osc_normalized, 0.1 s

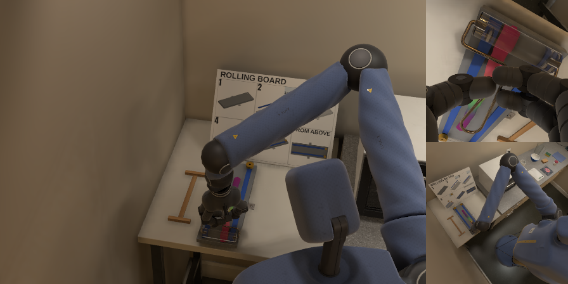R 626 131 65, 29 -9 -95, -5 99 -11, 0, tips 0 -13 159, 15 4 157, -15 10 162. Base. Camera -790 328 1527, 77 -9 -63, -12 -99 0

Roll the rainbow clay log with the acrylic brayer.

[-0.003, 0.006, -0.007, -0.018, -0.065, -0.002, 1.00, 0.000, 0.000, 0.000, 0.000, 0.000, 0.000, 0.000, 0.000, 0.000, 0.000, 0.000, 0.000]
